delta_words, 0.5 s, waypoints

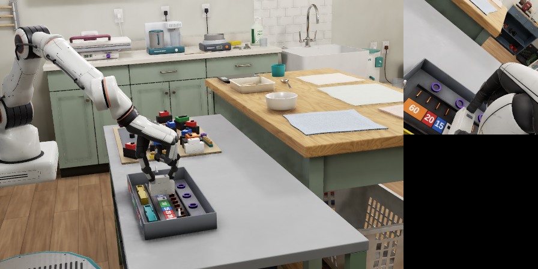R -145 515 1406, 1 100 -1, 97 -1 25, 20, tips 20 38 176, 21 96 178, 9 64 89, -14 61 79, -31 60 72. Base. Camera 605, -1 27 96, 100 5 0

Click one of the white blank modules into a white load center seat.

R right 8 down 8 away 5 tipaway 2 cw 1 tipright 1 close 15t501514496i502485497m500500500r500500500l501500500 B500500500
